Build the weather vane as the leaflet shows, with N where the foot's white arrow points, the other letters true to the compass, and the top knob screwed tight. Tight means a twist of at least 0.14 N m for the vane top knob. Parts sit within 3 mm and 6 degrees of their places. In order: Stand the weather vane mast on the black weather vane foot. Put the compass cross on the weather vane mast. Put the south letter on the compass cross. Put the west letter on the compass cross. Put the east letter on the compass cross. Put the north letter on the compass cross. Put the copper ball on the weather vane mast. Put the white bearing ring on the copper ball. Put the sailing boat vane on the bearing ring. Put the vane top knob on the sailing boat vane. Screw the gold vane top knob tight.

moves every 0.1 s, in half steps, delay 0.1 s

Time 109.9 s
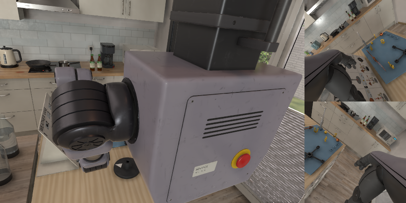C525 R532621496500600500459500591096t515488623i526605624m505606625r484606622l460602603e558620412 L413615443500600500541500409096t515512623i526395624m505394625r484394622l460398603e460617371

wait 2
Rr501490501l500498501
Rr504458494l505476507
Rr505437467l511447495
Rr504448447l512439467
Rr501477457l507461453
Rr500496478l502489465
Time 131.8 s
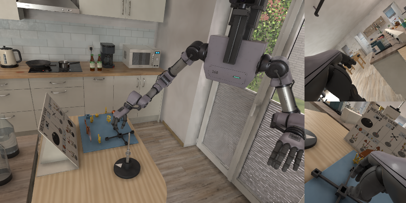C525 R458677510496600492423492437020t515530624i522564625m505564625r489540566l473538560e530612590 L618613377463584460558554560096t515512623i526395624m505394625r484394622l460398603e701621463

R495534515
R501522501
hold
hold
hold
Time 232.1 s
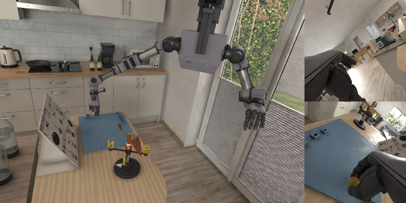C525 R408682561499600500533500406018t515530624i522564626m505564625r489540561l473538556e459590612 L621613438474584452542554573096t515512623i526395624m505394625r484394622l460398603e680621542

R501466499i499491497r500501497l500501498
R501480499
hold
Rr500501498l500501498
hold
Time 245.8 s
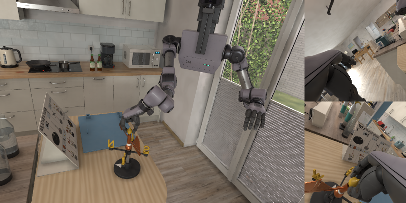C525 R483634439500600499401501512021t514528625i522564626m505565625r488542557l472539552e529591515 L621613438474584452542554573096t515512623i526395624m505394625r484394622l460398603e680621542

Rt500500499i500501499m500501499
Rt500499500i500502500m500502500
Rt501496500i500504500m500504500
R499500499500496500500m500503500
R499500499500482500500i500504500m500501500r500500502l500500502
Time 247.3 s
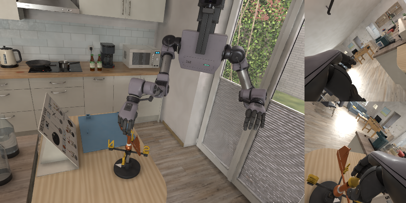C525 R482634439499600500494500400030t515525624i522569626m505569625r489540566l473537560e517610531 L621613438474584452542554573096t515512623i526395624m505394625r484394622l460398603e680621542

R499500499500388497500
R500498500500388497500
R500496500500400497500t500502500i500496499m500498500
R500498500500424497500t500505500i499494499m500496500
R500498500502458496500m500496500
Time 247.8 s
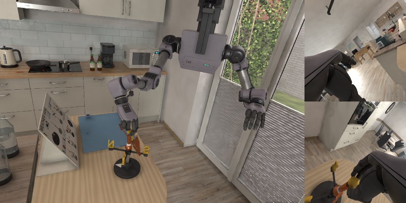C525 R482634439499600499575500434025t515526624i522566625m505568625r489540566l473537560e501593522 L621613438474584452542554573096t515512623i526395624m505394625r484394622l460398603e680621542

R501500501501498499500t500502500i500499500m500498500
R500500503501534499500t501511497i500495499m500496499r500500499l500500498
R501502501500572500500t502522493i499490497m500492497r500500497
R500502500500598500500t503522492i499489496m500491496l500500497
R503502500500610500500t503520493i499487496m500491496r500500497
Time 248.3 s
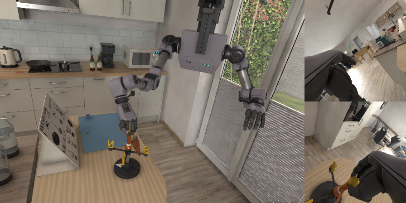C525 R482634439500600500544500410018t514531624i522565625m505564624r489540563l473538558e506603528 L621613438474584452542554573096t515512623i526395624m505394625r484394622l460398603e680621542

R500500500500610500500t503517495i499488497m500492497r500500497l500500498
R501500499499612501500t503516495i499489497l500500498
R501500499499614501500t503515496m500493498r500500497l500500498
R501500499501614501500t503513496i499492498m500495498r500501497l500500498
R501500499501612501500t503512497i499493498l500501498
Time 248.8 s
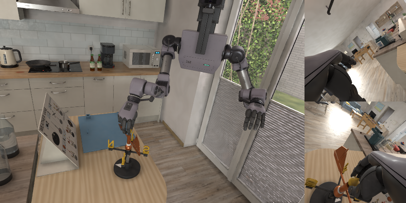C525 R482634439501600500448501415019t514530624i522564625m505564625r489540559l473538554e526610530 L621613438474584452542554573096t515512623i526395624m505394625r484394622l460398603e680621542

R501500499501612501500t503511497m500496498r500501498l500501498
R501500499503610503500t502510498m500497499r500501498l500501498
R501502499503610503500t502509498l500501498
R501500499501602501500t501506499i500496499m500498500l500500499
R500500500501576501500t501502500i500499500m500499500r500500501l500500501
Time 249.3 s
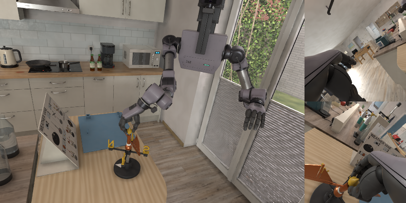C525 R483634439501600499400501497019t514530624i522564625m505564625r488542556l473539552e530596518 L621613438474584452542554573096t515512623i526395624m505394625r484394622l460398603e680621542

R499500501501542501500t501500500i500501500m500501500r500499501
R499500501501502501500i500501500
R501502501501466501500t500500499i500501500
R501502501500428500500t500499500i500501500m500501500
R501500501500402500500t500497500i500503500m500504500
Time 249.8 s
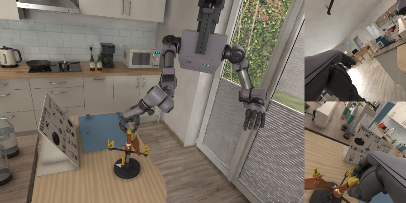C525 R483634439501600500401501489023t515528624i522566625m505565625r488541557l473539553e531598519 L621613438474584452542554573096t515512623i526395624m505394625r484394622l460398603e680621542

R499500501500390500500t500497500
R497500500500388500500m500502500r500500502l500499502
R497498500499390501500r500499505l500499504
R500498500497390500500m500501500r500499506l500499505
R500498500499388499500r500500506
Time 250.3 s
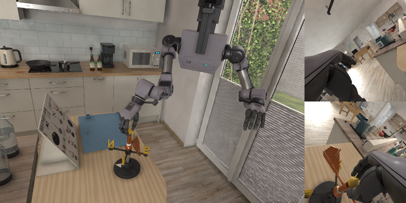C525 R482634439499600501447500415029t515525624i522569625m505568625r489540561l473538556e528609529 L621613438474584452542554573096t515512623i526395624m505394625r484394622l460398603e680621542

R499498499500390497500l500500503
R499498499500388497500
R500498500500390497500r500500501
R500498500500388497500t500499500
R499496499499396496500t500502500i500497500m500498500
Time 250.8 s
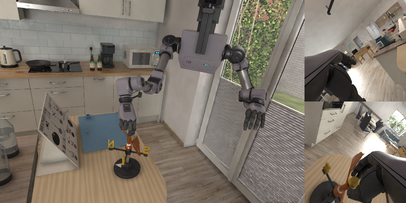C525 R482634439499600501553501415029t515525624i522569625m505569625r489540566l473538559e505601527 L621613438474584452542554573096t515512623i526395624m505394625r484394622l460398603e680621542

R500496500499424496500t500504500i500495500m500496500
R501498501500460497500
R501500501501498499500t500504500i500497500m500496500
R500500500500534500500t501506499i500496499m500498500
R500502500500572500500t502515496i499492498m500495498r500500497l500500497
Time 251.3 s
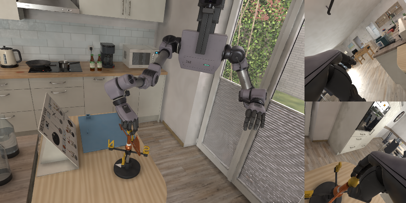C525 R482634439500600500572500431021t514528624i522565626m505565625r489540566l473538559e502594523 L621613438474584452542554573096t515512623i526395624m505394625r484394622l460398603e680621542

R501502501500598500500t502515495i499491497
R501502501500612500500t502516495i499490497m500493497r500500497
R501500499500612500500i499489497r500500497l500500498
R501500499500612500500l500500498
R501500499499612501500i499490497m500494498r500500497l500500498
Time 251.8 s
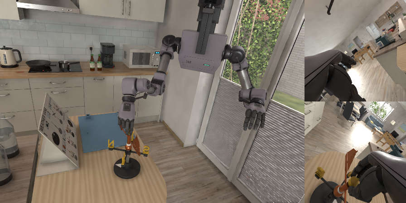C525 R482634439501600500484501401019t514530624i522564625m505563624r489540561l473538555e519610531 L621613438474584452542554573096t515512623i526395624m505394625r484394622l460398603e680621542

R500500500500610503500t503513497m500495499r500501497l500500498
R501500499501610501500t503512497i499491498m500496499l500501498
R501500499501612501500i499492498r500501497l500501498
R501500499501612501500t502511497i499493498m500497499r500501498l500501498
R501500499503610503500t502509498i499494498m500498499r500501498
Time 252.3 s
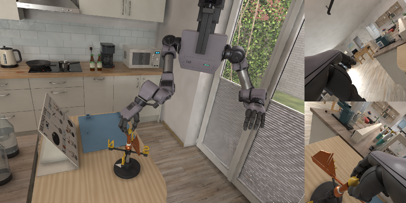C525 R482634439501600499413501451019t514530624i522564626m505563624r488541557l473539553e530607527 L621613438474584452542554573096t515512623i526395624m505394625r484394622l460398603e680621542

R500500497503602503500t501506499i500496499m500499500
R501500499501576501500t500501500i500499500r500500501l500500501
R499500501501548501500t501500500i500501500m500501500r500499501
R500500503501522501500t501500500
Rt501500500i500501500m500501500
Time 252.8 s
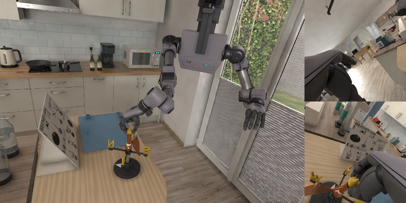C525 R482634439500600500402500519022t514528624i522565626m505565625r488541557l473539553e528588513 L621613438474584452542554573096t515512623i526395624m505394625r484394622l460398603e680621542

Rt500499500i500501500m500501500
Rt500496500i500504500m500504500
R499500499500498500500m500503500
R499500499500486500500r500500501
R500500500500468500500m500501500r500499505l500499503
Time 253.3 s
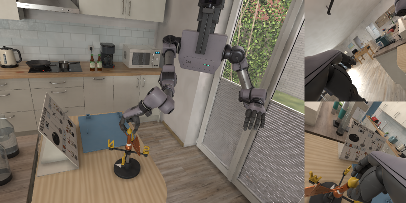C525 R482634439500600500401500515029t514524624i522569626m505568625r488541557l473539553e529590514 L621613438474584452542554573096t515512623i526395624m505394625r484394622l460398603e680621542

R501502501501436499500t501500500r500499506l500499505
R501502501501408499500r500499506l500499505
R499500501500396500500r500500504l500500504
R499500501497392500500m500501501r500500503l500500502
R499500501497388500500
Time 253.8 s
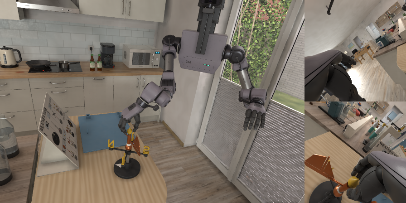C525 R483634439500600501420501440030t515524624i522570626m505569625r489540565l473538559e530607527 L621613438474584452542554573096t515512623i526395624m505394625r484394622l460398603e680621542

R499500501500388500500
R499498499500390500500
R500498497499388499500
R500498500500388497500
R500500500500388497500
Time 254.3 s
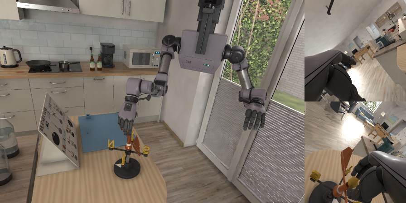C525 R482634439499600501509501400031t515524624i522570626m505570626r489540566l473538559e514608530 L621613438474584452542554573096t515512623i526395624m505394625r484394622l460398603e680621542

R499498499500390497500
R500498500500394497500t500502500i500497500m500498500
R500496500499418496500t500505500i499494500m500494500
R500498500502446496500t500505500
R501500501503486497500t500502499i500498499m500498499
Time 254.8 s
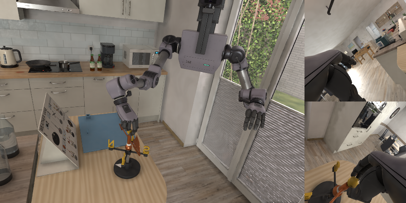C525 R482634439499600499576500435024t515527624i522566626m505566626r489540566l473538559e502594523 L621613438474584452542554573096t515512623i526395624m505394625r484394622l460398603e680621542

R501500501501520499500t501510498i500494498m500496498r500500499l500500499
R500504503500562500500t501516495i499492497m500494497r500500497l500500497
R500502500500594500500t501513497
R501502501500610500500t502513496i499492498r500500497
R501500501500610500500t503514496i499491498m500494498r500500497l500500498
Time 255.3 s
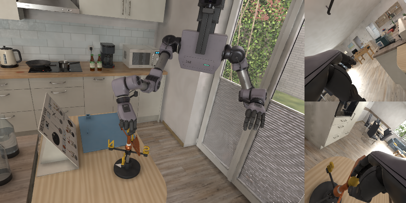C525 R482634439500600501531501405019t514530624i522564625m505563624r489540563l473538556e509606529 L621613438474584452542554573096t515512623i526395624m505394625r484394622l460398603e680621542

R501500499500610500500t503515496l500500498
R501502499500614500500t503514496r500500497l500500498
R501502499500612503500t502512497i499492498m500495498r500501497l500501498
R503502500501612501500t502511497i499493498m500496498l500501498
R501500499501612501500t502510497i499494498r500501498l500501498
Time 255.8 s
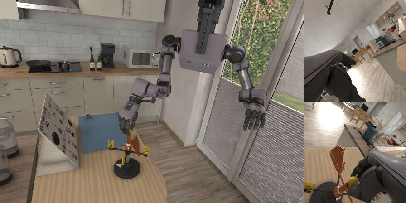C525 R482634439501600500436501423019t515530624i522564625m505563624r488541558l473539553e528609529 L621613438474584452542554573096t515512623i526395624m505394625r484394622l460398603e680621542

R501500499503612503500t502509498m500497499r500501498l500501498
R501500499503612503500t502509498
R501500499501608501500t501507498i500496499m500498499
R500500500501584501500t500503500i500498500m500499500
R500500500501554501500t501500500i500501500m500500499r500499501l500499501
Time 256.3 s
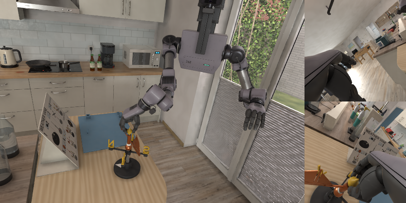C525 R483634439501600499400501506020t514529624i522564625m505563624r488542556l472540551e529593516 L621613438474584452542554573096t515512623i526395624m505394625r484394622l460398603e680621542

R499500501501516501500t501500500m500501500
R500500500501478501500t501500500i500501500
R501500501500438500500t500499500i500501500m500501500
R500500500500406500500t500497500i500503500m500503500
R500502503500392500500m500503500
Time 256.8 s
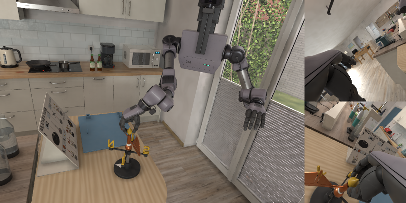C525 R483634439501600500403501476024t515527624i522567625m505565624r488541557l473539552e531601521 L621613438474584452542554573096t515512623i526395624m505394625r484394622l460398603e680621542

R499500501500390500500r500500501l500500501
R500498500499392501500i500501500m500502501r500499505l500499504
R499498499497390500500i500501500r500499506l500499505
R500500500499390499500r500499506l500499505
R499500499499388499500m500501500r500500504
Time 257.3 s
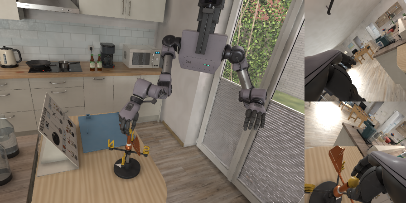C525 R482634439499600501470500405029t515525624i522569625m505568625r489540563l473538557e522611531 L621613438474584452542554573096t515512623i526395624m505394625r484394622l460398603e680621542

R499498499500390497500l500500502
R500498500500388497500
R500498500500388497500r500500501
R500498500500392497500t500501500i500499500m500499500
R499496499500416497500t500505500i500495500m500495500
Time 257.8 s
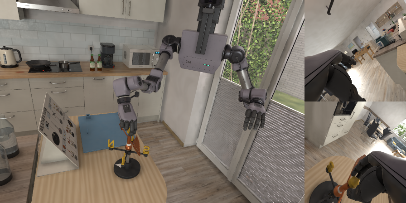C525 R482634439499600500563501422029t515525624i522569625m505569625r489540566l473538559e504598525 L621613438474584452542554573096t515512623i526395624m505394625r484394622l460398603e680621542

R500496500500446497500
R501500501500486497500t500502500i500498500m500498500
R500500503501522499500t501506498i500497499m500498499r500500499
R500502503501562499500t501514496i500494498m500495498r500500497l500500498
R500502500500592500500t502517495i499492498m500493497
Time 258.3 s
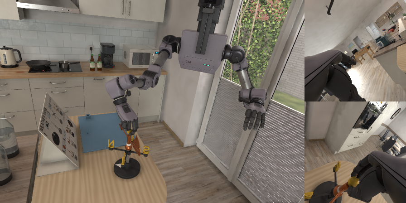C525 R482634439500600500564500423020t515530624i522565625m505565625r489540565l473538559e503597525 L621613438474584452542554573096t515512623i526395624m505394625r484394622l460398603e680621542

R503502500500606500500t502518494i499491497m500492496r500500497l500500497
R501502499500612500500m500492497r500500497
R501500499500612500500t502517495i499490497m500491497l500500498
R500500500500610500500r500500497l500500498
R500500500501610501500r500501497l500500498
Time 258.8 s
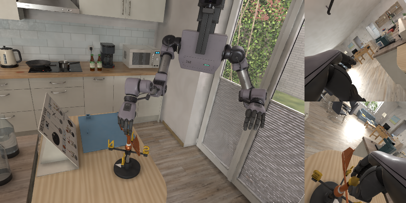C525 R482634439501600500472500404018t514531624i522565625m505564625r489540560l473538555e521611531 L621613438474584452542554573096t515512623i526395624m505394625r484394622l460398603e680621542

R501500499501612501500t503515495i499491498m500492497l500501498
R503500497501612504500t503514496i499492498m500493497r500501498l500501498
R501500499503612503500t503513496i499493498r500501498l500501498
R501500499501612501500t502512497m500494498l500501498
R499500499501608501500t501510498i500494499m500496499
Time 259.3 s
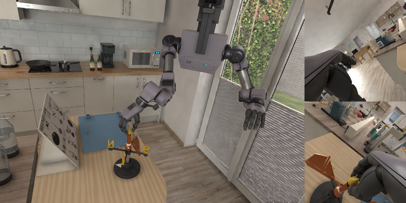C525 R482634439501600499404501473019t515530624i522565625m505564624r488542557l473539552e531602522 L621613438474584452542554573096t515512623i526395624m505394625r484394622l460398603e680621542

R501500499503584503500t500504499i500498499m500498499l500500501
R500500500503556503500t500500499i500501500m500501500r500499501
R500500503501528501500t501500500
Rt501500500i500501500m500501500
Rt501499500i500501500m500501500
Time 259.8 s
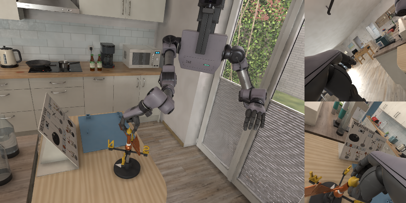C525 R482634439500600500402500519022t515529624i522566625m505565625r488541557l473539553e529589514 L621613438474584452542554573096t515512623i526395624m505394625r484394622l460398603e680621542

Rt500498500i500503500m500503500
R500500500500498500500t500497500m500502500
R500500500500486500500t500498500
R501500499500468500500
R500502500501436499500
R500502500500408500500m500501500r500500504l500499503
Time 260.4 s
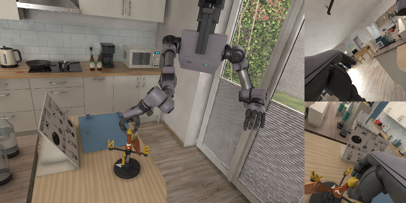C525 R483634439500600500400500502028t515526624i522569625m505568625r488541557l473539553e530596518 L621613438474584452542554573096t515512623i526395624m505394625r484394622l460398603e680621542

R500502503500394500500t500499500r500499506l500499504
R500500503500390500500r500499506l500499505
R497498500499390499500m500501500r500500504
R499498499497388500500r500500503l500500502
R500498500497390500500l500500501
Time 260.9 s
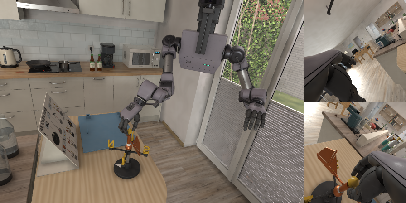C525 R482634439500600501442501418029t515525624i522569625m505569625r489540564l473538558e526610530 L621613438474584452542554573096t515512623i526395624m505394625r484394622l460398603e680621542

R500500500499390499500l500500501
R499498499500386497500
R499498499500388497500
R500498500500392497500
R500500500500394497500i500499500
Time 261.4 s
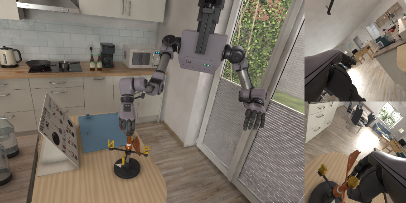C525 R482634439499600500539501408029t515525624i522569625m505569625r489540566l473538559e506603528 L621613438474584452542554573096t515512623i526395624m505394625r484394622l460398603e680621542

R500498500500416497500t500503500i500496500m500496500
R500496500500448497500
R501500501502488496500t500503500i500496500m500496500
R499500501501522499500t500503500i500497500m500497500
R500502503500562500500m500499500
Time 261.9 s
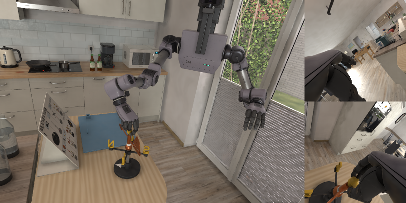C525 R482634439500600500577500436023t515527624i522565625m505565625r489540566l473538559e501593522 L621613438474584452542554573096t515512623i526395624m505394625r484394622l460398603e680621542

R501502501500592500500t501513497i500494498m500495498r500501498l500500498
R503502500501606499500t503522492i499489496m500491496r500500497
R501500499500610500500t503521493l500500497
R501500499499610501500i499490497m500490496r500500497
R500500500500610500500t503517495r500500497l500500498
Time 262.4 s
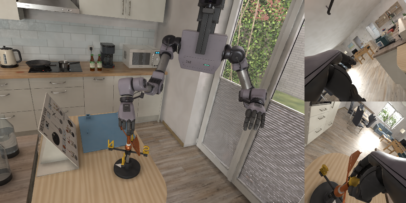C525 R482634439501600500502500400018t514531623i522564625m505564624r489540563l473538557e517610531 L621613438474584452542554573096t515512623i526395624m505394625r484394622l460398603e680621542

R500500500501614501500t502516495i499491498m500491497l500500498
R501500499501614501500t502515496m500492498r500500497l500500498
R501500499501610501500t502513496i499493498m500493498l500501498
R501500499503610503500t502511497m500494498r500501497l500501498
R501500499503610503500t502510497i500495498m500495498l500501498
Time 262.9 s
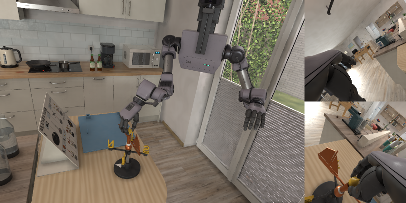C525 R482634439502600500416501446019t515530624i522563625m505564625r489540559l473538554e531605525 L621613438474584452542554573096t515512623i526395624m505394625r484394622l460398603e680621542

R501500499501608501500t501507498i500496499m500497499
R500498500501584501500t500503500i500499500m500499500r500500501l500500501
R500498500501554501500t500501500i500500501m500501500r500499501
R500500500501514501500t501500500i500501500
R500500500501478501500t501500500m500501500
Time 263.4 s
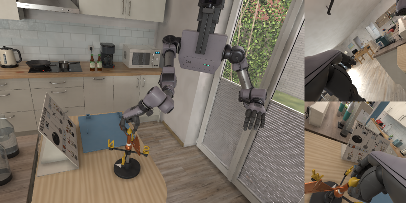C525 R482634439500600500401500515021t514528624i522565626m505565625r488540558l473539553e529590514 L621613438474584452542554573096t515512623i526395624m505394625r484394622l460398603e680621542

R501500501500438500500t500499500i500501500m500501500
R501500501500406500500t500498500i500503500m500503500
R500502503500394500500t500497500m500503500
R499500501500392500500
R497498500500390500500i500502500r500500503l500499502
